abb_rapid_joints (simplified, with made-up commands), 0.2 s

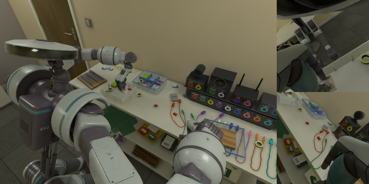R joints 86 122 -77 125 120 -37 -41, 392 -567 164, 1 -1 -100, 87 50 0, 19, tips 21 31 153, 23 86 155, 9 55 93. L joints 108 32 -88 96 116 -103 -111, 597 74 98, -1 1 -100, 100 1 -1, 4, tips 21 -41 153, 24 -76 155, 9 -55 79. Torso joints 432. Base. Camera -162 -666 943, 60 46 -65, 58 -82 -5
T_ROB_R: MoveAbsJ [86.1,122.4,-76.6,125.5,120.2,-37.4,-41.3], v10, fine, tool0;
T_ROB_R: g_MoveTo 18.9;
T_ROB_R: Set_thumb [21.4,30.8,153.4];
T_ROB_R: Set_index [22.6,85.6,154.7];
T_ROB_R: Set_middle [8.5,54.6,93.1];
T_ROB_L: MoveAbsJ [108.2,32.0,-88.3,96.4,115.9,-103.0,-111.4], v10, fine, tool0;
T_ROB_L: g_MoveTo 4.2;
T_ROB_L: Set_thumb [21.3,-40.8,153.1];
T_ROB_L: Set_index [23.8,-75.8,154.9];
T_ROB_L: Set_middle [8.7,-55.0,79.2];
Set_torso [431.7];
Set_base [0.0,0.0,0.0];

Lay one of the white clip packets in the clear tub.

T_ROB_R: MoveAbsJ [86.1,122.4,-76.5,125.5,120.2,-37.4,-41.2], v10, fine, tool0;
T_ROB_R: g_MoveTo 18.8;
T_ROB_R: Set_thumb [21.6,30.6,153.4];
T_ROB_R: Set_index [22.1,85.3,154.7];
T_ROB_R: Set_middle [8.5,54.5,93.2];
T_ROB_L: MoveAbsJ [107.7,32.0,-88.4,96.2,115.4,-102.8,-111.7], v40, fine, tool0;
T_ROB_L: g_MoveTo 0.0;
T_ROB_L: Set_thumb [22.4,-50.7,150.3];
T_ROB_L: Set_index [25.6,-66.1,152.0];
T_ROB_L: Set_middle [8.7,-55.0,79.1];
Set_base [-0.1,-0.2,0.0];
